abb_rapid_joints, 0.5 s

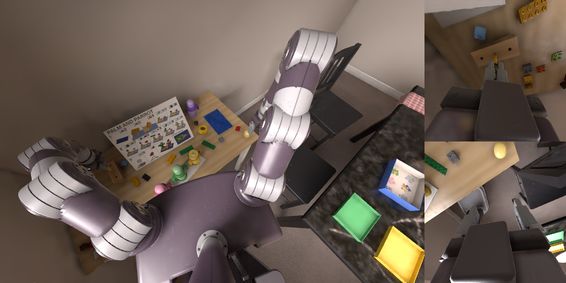R joints 36 38 4 123 1 15 -37, 333 -386 249, 0 0 -100, 0 -100 0, 80. L joints 34 52 45 46 0 37 -134, 446 449 127, -1 -1 -100, -99 17 1, 8. Torso joints 830. Base. Camera 3 -20 937, 44 -15 -89, -32 -95 0
T_ROB_R: MoveAbsJ [36.1,37.9,4.0,122.6,0.5,15.2,-36.6], vmax, fine, tool0;
T_ROB_R: g_MoveTo 80.5;
T_ROB_L: MoveAbsJ [34.2,51.6,45.5,46.3,0.4,37.2,-134.3], vmax, fine, tool0;
T_ROB_L: g_MoveTo 7.6;
Set_torso [830.3];
Set_base [0.0,0.0,0.0];

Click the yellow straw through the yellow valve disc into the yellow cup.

T_ROB_R: MoveAbsJ [36.2,37.8,4.0,122.7,0.6,15.2,-36.7], vmax, fine, tool0;
T_ROB_L: MoveAbsJ [34.1,45.1,46.1,50.0,0.4,39.2,-134.2], vmax, fine, tool0;
T_ROB_L: g_MoveTo 0.1;
Set_base [-0.1,0.1,0.0];
